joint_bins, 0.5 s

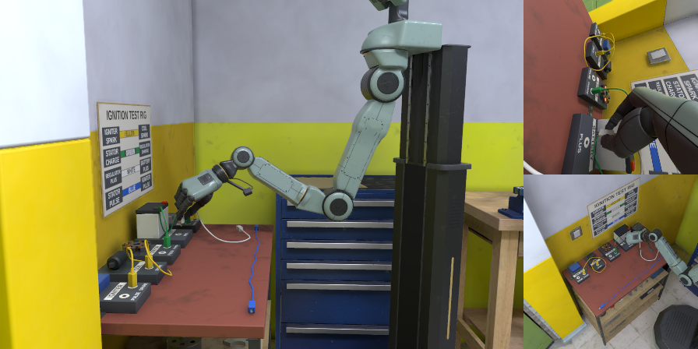R joints 18 14 108 16 -68 -63, 695 -156 95, 44 -44 -78, 81 58 12, 2, tips 20 40 148, 22 69 150, 8 54 76, -13 52 67. Torso joints 669. Base. Camera 900 1191 413, -33 -94 -14, -94 33 0

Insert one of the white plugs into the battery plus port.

133 126 118 132 142 108 0 127 123 129 127 133 130 128 128 128 128 128 128 128 128 128 128
